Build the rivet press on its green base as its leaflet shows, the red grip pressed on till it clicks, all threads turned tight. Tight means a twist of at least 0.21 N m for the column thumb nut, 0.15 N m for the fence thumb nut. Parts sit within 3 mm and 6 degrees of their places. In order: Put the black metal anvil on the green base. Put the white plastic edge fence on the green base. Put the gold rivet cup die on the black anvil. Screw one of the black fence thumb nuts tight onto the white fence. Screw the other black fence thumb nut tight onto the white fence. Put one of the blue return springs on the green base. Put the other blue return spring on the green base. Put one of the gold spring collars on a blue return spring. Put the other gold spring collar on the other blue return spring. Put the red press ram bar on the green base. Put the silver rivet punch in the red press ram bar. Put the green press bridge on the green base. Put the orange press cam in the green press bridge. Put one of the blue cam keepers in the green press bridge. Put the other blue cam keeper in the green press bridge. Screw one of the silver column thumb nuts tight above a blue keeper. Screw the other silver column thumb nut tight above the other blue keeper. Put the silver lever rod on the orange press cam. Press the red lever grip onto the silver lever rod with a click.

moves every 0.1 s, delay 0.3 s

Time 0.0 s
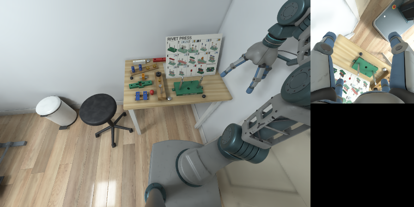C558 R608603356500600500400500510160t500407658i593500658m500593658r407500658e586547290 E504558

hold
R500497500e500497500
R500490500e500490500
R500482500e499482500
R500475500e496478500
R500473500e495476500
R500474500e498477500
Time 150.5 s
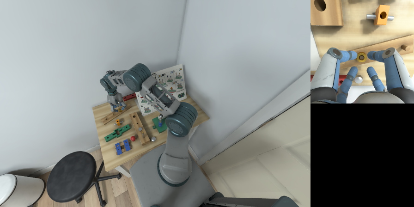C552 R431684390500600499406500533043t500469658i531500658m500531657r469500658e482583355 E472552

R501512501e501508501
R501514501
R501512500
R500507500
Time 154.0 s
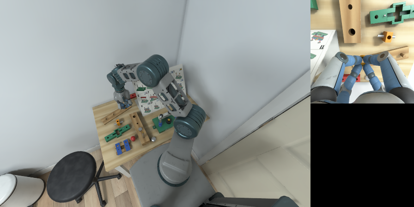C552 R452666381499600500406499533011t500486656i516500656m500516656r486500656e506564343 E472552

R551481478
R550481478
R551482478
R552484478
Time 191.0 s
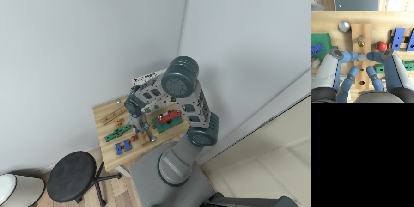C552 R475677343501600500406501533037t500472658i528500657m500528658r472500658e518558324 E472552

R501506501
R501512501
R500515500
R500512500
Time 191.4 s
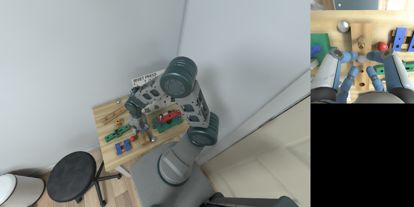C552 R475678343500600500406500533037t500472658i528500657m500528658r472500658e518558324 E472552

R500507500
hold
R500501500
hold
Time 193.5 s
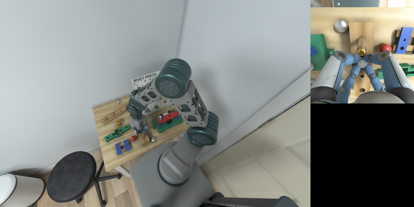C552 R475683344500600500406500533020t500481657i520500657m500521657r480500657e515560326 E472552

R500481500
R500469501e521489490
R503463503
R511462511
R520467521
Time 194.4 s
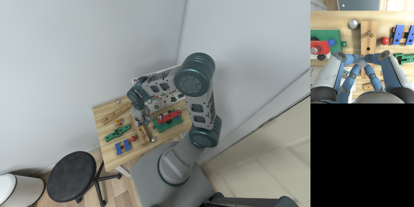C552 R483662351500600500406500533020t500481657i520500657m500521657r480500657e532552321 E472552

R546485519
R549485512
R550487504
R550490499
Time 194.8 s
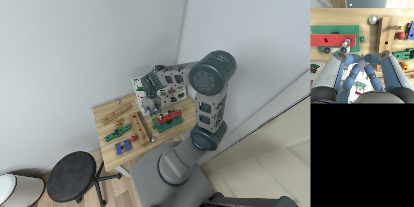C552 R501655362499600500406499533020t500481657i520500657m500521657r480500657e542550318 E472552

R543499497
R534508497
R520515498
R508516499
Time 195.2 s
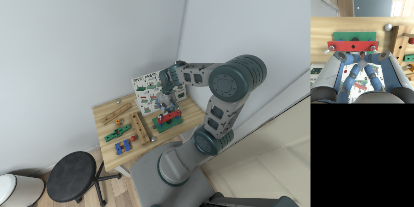C552 R521652362499600500406499533020t500481657i520500657m500521657r480500657e552548310 E472552

R501511500
hold
R500500500
hold
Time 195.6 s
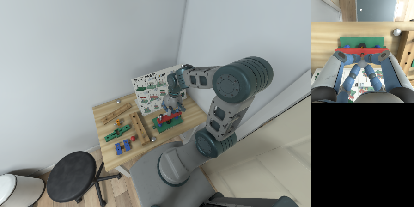C552 R526658361500600500406500533020t500481657i520500657m500521657r480500657e553549310 E472552

hold
R500501500
R500502500
R500503500
R500503500
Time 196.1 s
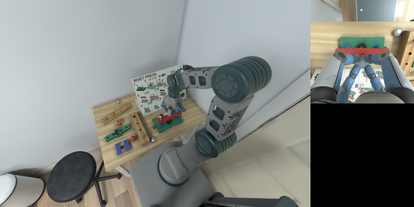C552 R526658361500600500406500533020t500481657i520500657m500521657r480500657e553549310 E472552

R500504499
R500504500
R500504500
R500504500
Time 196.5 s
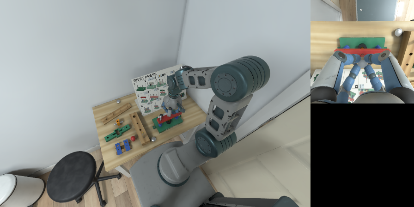C552 R526659361500600500406500533020t500481657i520500657m500521657r480500657e552549311 E472552

R500504500
hold
hold
hold
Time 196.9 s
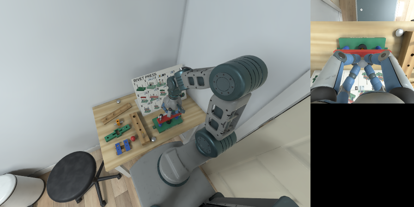C552 R526661361500600500406500533020t500481657i520500657m500521657r480500657e552549313 E472552

R500506500
R500513500
R500516500e495506508
R500514499
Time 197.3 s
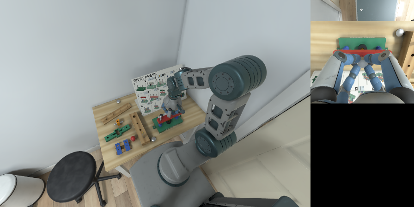C552 R526662362500600500406500533020t500481657i520500657m500521657r480500657e551549313 E472552

R500508499
hold
hold
hold
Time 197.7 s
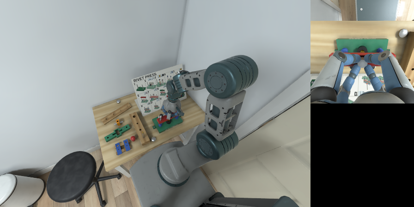C552 R526668361500600500406500533020t500481657i520500657m500521657r480500657e550551316 E472552

R500501500t500507497i488500495m500487494r512500494
Rt500503499i496500498m500495498r504500498
Rt500499500i501500500m500501500r499500500
Rt500497500i503500500m500503500r497500500
Rt500495500i505500500m500505500r495500500
Rt500481500i518500500m500518500r483500500
Rt500466499i533500499m500533499r467500499
Rt500453497i547500497m500547497r453500497
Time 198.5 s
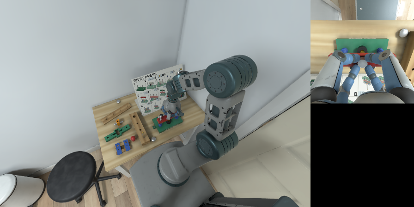C552 R526668362500600500406500533026t500479657i523500657m500523657r477500657e550551316 E472552

Rt500472499i530500499m500530498r467500498
Rt500492500i511500500m500511500r488500500
Rt500504501i498500501m500498501r502500501
Rt500505501i496500501m500495501
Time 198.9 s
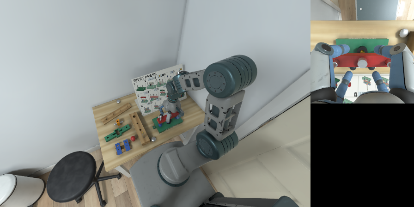C552 R526668361500600500406500533112t500434656i564500656m500564656r436500656e550551316 E472552

Rt500502501m500497501r503500501
hold
R500498500
R500489500
R499480499
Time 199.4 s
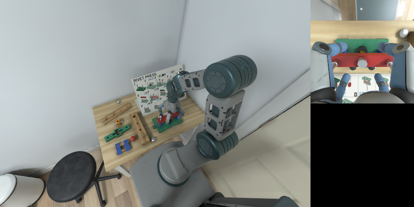C552 R526668361500600500406500533105t500438657i562500657m500562657r438500657e550551316 E472552

R491472495
R481469491500499500500
R468476484500498500500
R457488478499498500500
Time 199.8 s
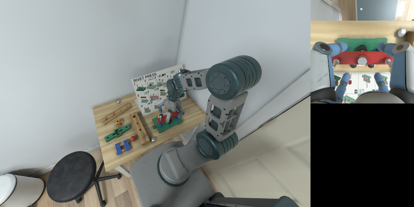C552 R526662361500600500406500533105t500438657i562500657m500562658r438500657e552549311 E472552

R451500475499498500500
R450507475500498500500
R450511476500497500500
R448511479e468506514
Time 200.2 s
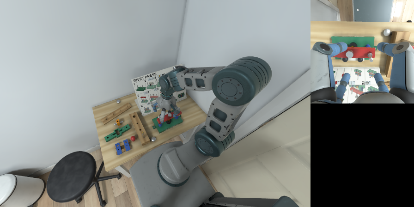C552 R511654354500600500405500531105t500438658i562500657m500562658r438500657e550548310 E472552

R446511484499497501500e463509514
R446511487
R446512492500497501500
R445512496
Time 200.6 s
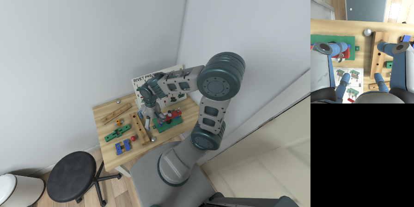C552 R489658345501600501404500528105t500438658i562500657m500562658r438500657e537550316 E472552

R445512499500498501500
R445513501500497501500
R447517503
R450522504500498500500
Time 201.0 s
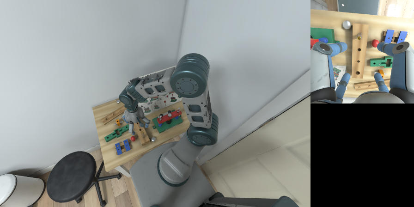C552 R464664342500600500403500524105t500438658i562500657m500562658r438500657e518556323 E472552

R458530503500498501500e458528510
R469536503
R484533502
R494524502
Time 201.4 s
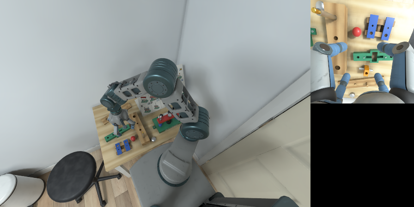C552 R443673343501600500402501521105t500438658i562500657m500562658r438500657e499565328 E472552

R499513501
hold
hold
hold
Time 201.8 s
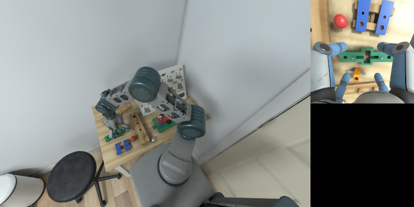C552 R438683344500600500402500521105t500438658i562500657m500562658r438500658e491571330 E472552

hold
R501510500
R501519500
R500523501
R500520501
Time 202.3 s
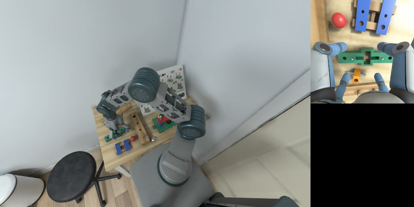C552 R438685344499600500402499521105t500438658i562500657m500562658r438500657e491572331 E472552

R501512500
hold
R500500500
hold
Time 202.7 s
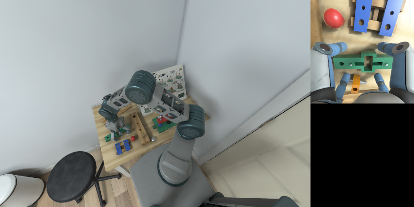C552 R439693344500600500402500521105t500438658i562500657m500562658r438500657e487576331 E472552

hold
Rt500505500i495500500m500495500r505500500
hold
Rt500505500i495500500m500495500r505500500
Rt500505500i495500500m500495500r505500500
Rt500505500i495500500m500495500r505500500
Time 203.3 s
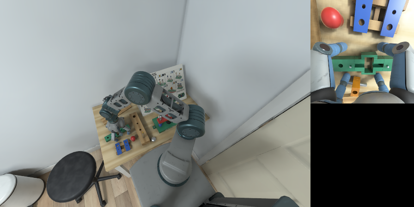C552 R438693344500600500402500521100t500441658i560500657m500560658r440500658e487576331 E472552

Rt500505500i495500500m500495500r505500500
Rt500505500i495500500m500500499r505500500
Rt500505500i495500500m500501500r505500500
Rt500505500i495500500m500501500r505500500
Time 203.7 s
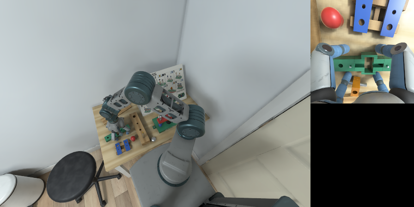C552 R438693344499600500402500521089t500447658i554500657m500555658r446500658e487576331 E472552

Rt500505500i500500501r505500500
Rt500505500i501500500r505500500
Rt500505500r505500500
Rt500505500r505500500
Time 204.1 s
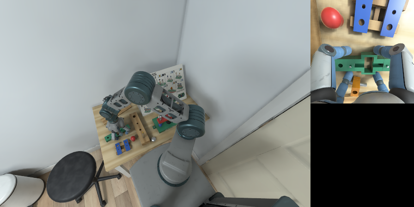C552 R439693344500600500402500521084t500453658i550500657m500556657r451500658e487576331 E472552

Rt500505500r505500500
Rt500505500r506500500
Rt500505500r505500500
Rt500505500r502500500
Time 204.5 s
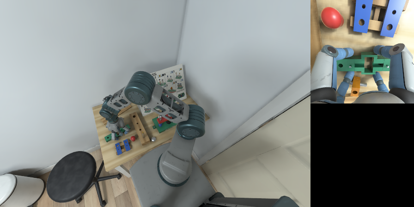C552 R439693344500600500402500521077t500459658i551500658m500556657r457500658e487576331 E472552

Rt500505500r500500499
Rt500504498i494500499m500494499r507500498
Rt500511496i480500496m500480497r521500493
Rt500519492i468500491m500467492r533500487
